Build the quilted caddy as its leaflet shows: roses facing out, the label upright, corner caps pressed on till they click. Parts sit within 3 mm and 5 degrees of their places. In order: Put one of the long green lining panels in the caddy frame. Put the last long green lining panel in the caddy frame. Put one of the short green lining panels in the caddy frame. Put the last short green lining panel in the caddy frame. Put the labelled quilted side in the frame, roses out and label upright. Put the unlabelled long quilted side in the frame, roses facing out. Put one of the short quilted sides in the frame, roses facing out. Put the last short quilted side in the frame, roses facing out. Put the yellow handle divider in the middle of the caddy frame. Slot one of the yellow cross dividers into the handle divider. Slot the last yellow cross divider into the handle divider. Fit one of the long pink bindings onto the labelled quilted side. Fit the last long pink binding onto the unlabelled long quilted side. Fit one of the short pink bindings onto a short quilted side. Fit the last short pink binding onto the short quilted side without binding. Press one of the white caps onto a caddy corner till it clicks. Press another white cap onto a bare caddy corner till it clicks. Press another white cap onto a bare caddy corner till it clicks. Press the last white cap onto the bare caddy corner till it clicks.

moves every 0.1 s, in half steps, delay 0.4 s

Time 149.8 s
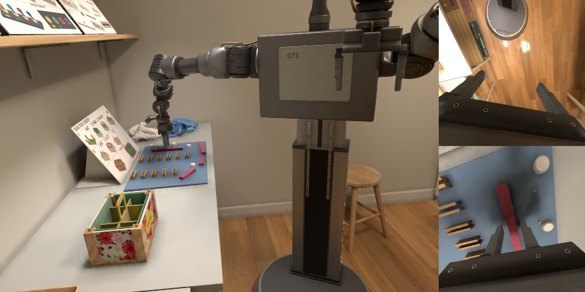C521 R422642635500600500501500600036e439538586 L581542426500600500591500459110e644463413

hold
R500498500500500500464
hold
hold
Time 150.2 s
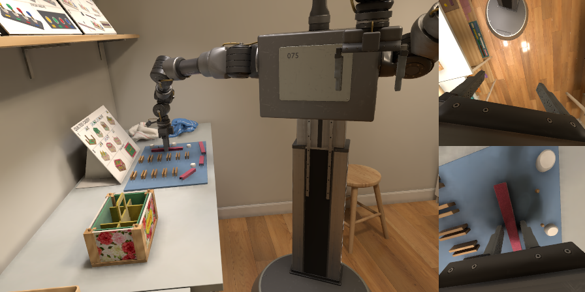C521 R422645635500600500500500600036e440539587 L582542426500600500591500459110e644463413

hold
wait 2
R501490498
R500472494
R502456475500498500500
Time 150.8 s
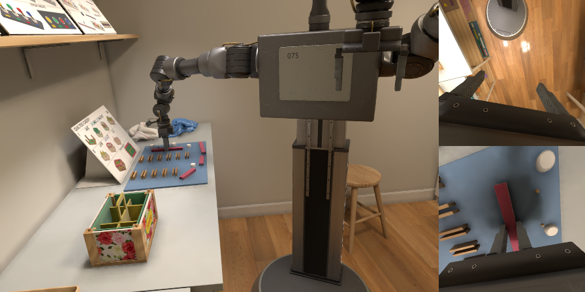C521 R421645635500600500500500600020e440539587 L582542426500600500591500459110e644463413

R505450441500494500500
R509454409499488498500
R509464388499482498500
R512474381499476498500
R511476377498470499500
